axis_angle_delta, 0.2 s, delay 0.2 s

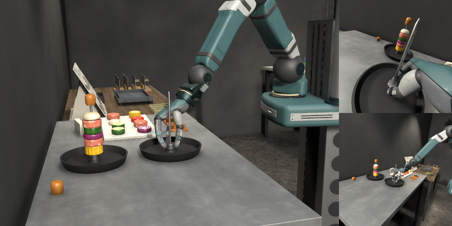R 527 374 878, -5 42 -91, 99 11 0, 10, tips 13 28 125, 16 62 125, 7 44 70. Base. Camera 536 1433 1200, -1 -98 -21, -100 2 -3

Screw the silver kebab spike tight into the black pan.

position: 0.0 0.0 0.0; rotation: -0.39 -0.21 -0.90 0.2; gripper: 1.7; thumb: -0.4 -0.4 0.0; index: 0.5 0.5 0.0; middle: 0.0 0.0 0.0
base: 0.0 0.0 0.0
